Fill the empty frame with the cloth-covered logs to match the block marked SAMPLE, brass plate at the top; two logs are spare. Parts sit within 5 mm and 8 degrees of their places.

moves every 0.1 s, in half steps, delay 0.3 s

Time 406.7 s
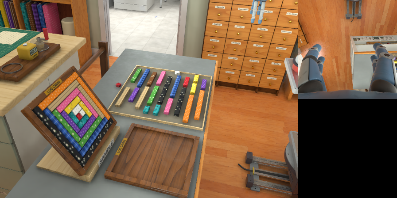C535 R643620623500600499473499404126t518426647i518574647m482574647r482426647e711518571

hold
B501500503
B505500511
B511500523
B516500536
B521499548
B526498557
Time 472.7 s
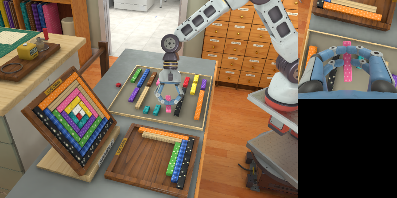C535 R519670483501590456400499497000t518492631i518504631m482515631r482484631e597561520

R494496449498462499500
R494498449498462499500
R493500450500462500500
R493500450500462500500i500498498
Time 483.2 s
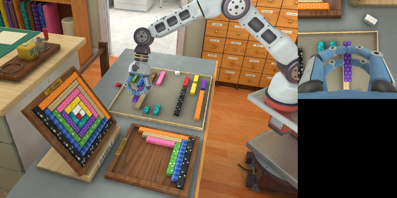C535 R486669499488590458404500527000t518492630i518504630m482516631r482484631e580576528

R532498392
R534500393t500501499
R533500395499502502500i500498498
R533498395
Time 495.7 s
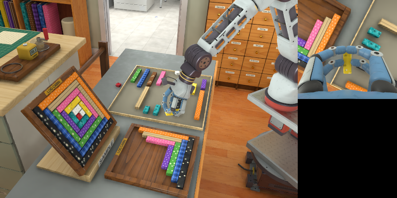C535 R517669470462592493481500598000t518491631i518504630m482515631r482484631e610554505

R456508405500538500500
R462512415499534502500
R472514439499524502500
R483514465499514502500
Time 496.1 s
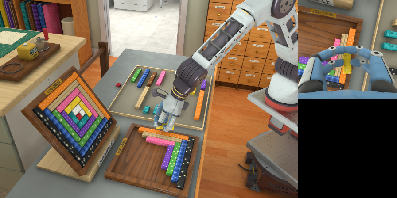C535 R508669450462592504510499600000t518491630i518504630m482515631r482484631e602564490

R493510484
R498508492
hold
hold
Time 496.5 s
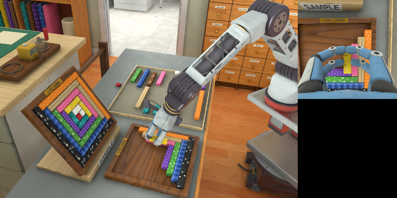C535 R502672437463592511528500596000t518491630i518504630m482515631r482484631e595576480

hold
hold
hold
hold
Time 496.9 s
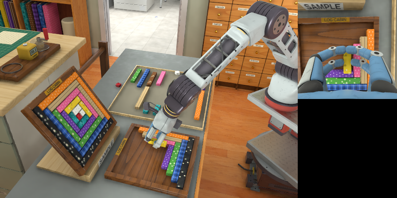C535 R502673436462592511528500596000t518491630i518504630m482515631r482484631e595576480

R503508504
R508516507
R508522507
R504520505
R501516503
R503508504
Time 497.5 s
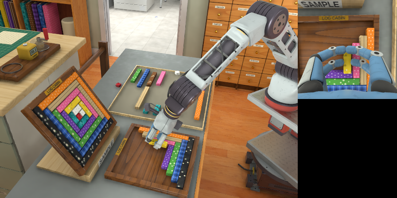C535 R503675437462592511528500596000t518491630i518504630m482515631r482484631e595576480

R505504503
R507502504
R505502503
hold
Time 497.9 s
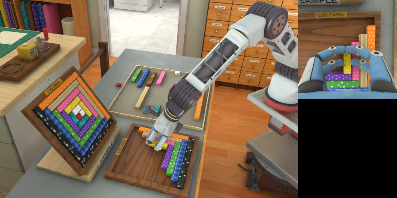C535 R503678438462592511528500596000t518491630i518504630m482515631r482484631e595576480

R502502501r500505498
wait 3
Ri500497499
Ri500498499
Rt500496500i500505500m500501499r500501499
R503502499t500487502i500516501m500507500r500495500
R503500499t500483502i500522501m500511501r500491500
R502496501t500486501i500518500m500510501
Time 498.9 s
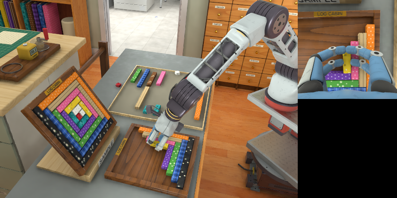C535 R504678438462592511528500596000t518491630i518504630m482515630r482483631e595576480

R499486502
R500478504498496499500t500498500
R499470513500486500500t500500499
R499470527500476500500t500501499i500499500
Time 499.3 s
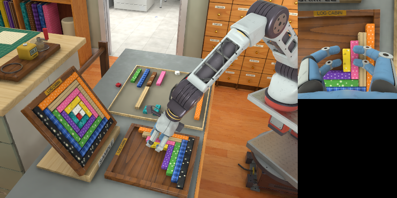C535 R504678438462592511528500596032t518475632i518523631m482524631r482476631e596576480

R498474533500468500500t500501499i500499500
R497482539500464500500
R498488540501462503500
R499490543499462502500
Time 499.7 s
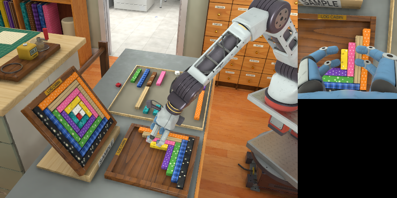C535 R504672441461592506517500599037t518473631i518527630m482526631r482474631e598570486

R500494541499462502500
R499494543500462500500
R500498541502462501500
R501496544500462500500
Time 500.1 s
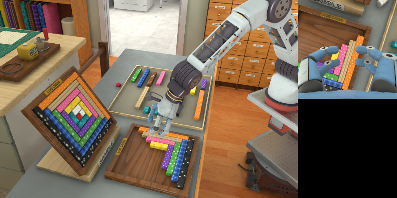C535 R503669449460592496490500600036t518473631i518526630m482526631r482474631e600564494

R501500544499462502500
R501498544499462502500
R500502541500462500500
R502502542500462500500
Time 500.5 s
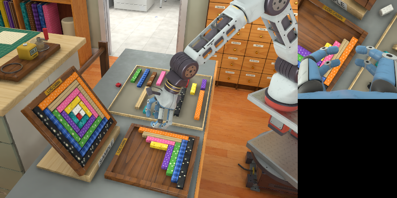C535 R503669456462591486467500594036t518473631i518526630m482526631r482474631e601562499

R501502544500460500500
R503500545500460500500
R504502543500462500500
R504502543499462502500
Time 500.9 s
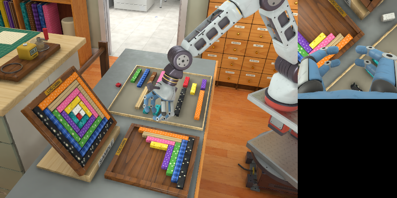C535 R504669466467591475441501581036t518473631i518526630m482526631r482474631e600560508

R504504543499460502500
R503506545500460500500
R503508545500462500500
R504510543498464499500
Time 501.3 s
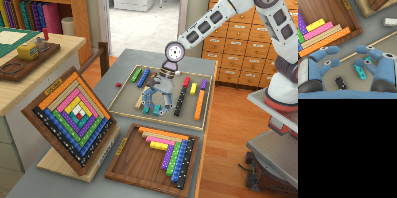C535 R504669473473590467423500564036t518473631i518526630m482526631r482474631e598560512

R504512539498466499500
R502514533500470500500
R502514522500480500500
R501514510500490500500
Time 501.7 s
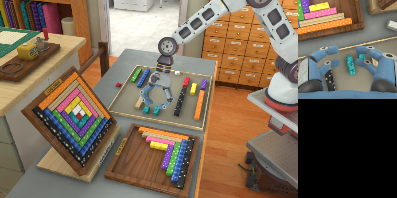C535 R505671483484590459408501538036t518473631i518526630m482526631r482474631e594563519

R500510504500496500500
R500504504
R501502503
hold
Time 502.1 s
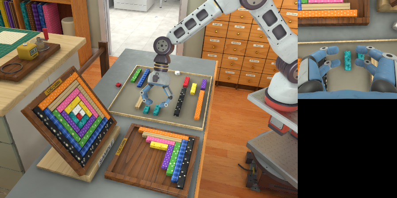C535 R506673487488590457404500527036t518473631i518526630m482526631r482474631e592564521

hold
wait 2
R502514501t500502500i500498500m500498500r500503500
R503528504500498500500t500505500i500495500m500495500r500505500
R501536503m500495500r500505500
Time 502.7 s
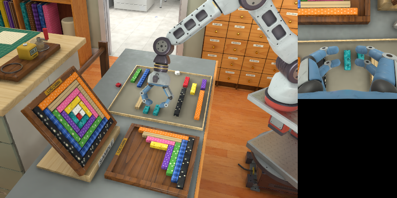C535 R506674487489590457404500526036t518473631i518526630m482526631r482474631e591565521

R502528501t500504500i500495500m500495500r500505500
R501518498i500495500m500495500r500505500
R500508500t500502500i500495500m500495500r500505500
Rt500503500i500495501m500495500r500505500
